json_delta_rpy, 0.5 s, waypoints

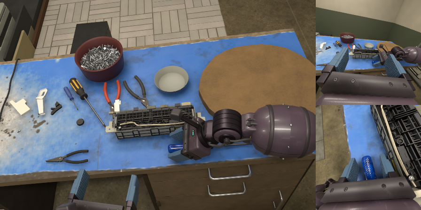R 641 -182 22, 61 46 -64, 60 -80 0, 56. L 609 37 234, 55 -84 -1, -84 -55 0, 94. Camera 329 103 801, 47 -37 -80, -73 -67 -11

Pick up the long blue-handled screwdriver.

{"right": {"position": {"x": -0.1, "y": 0.0, "z": 2.0}, "rotation": {"roll": -0.3, "pitch": -0.4, "yaw": 0.0}, "grip": 0.00}, "left": {"position": {"x": -0.3, "y": -0.2, "z": 1.0}, "rotation": {"roll": 0.0, "pitch": -0.1, "yaw": 0.0}}}
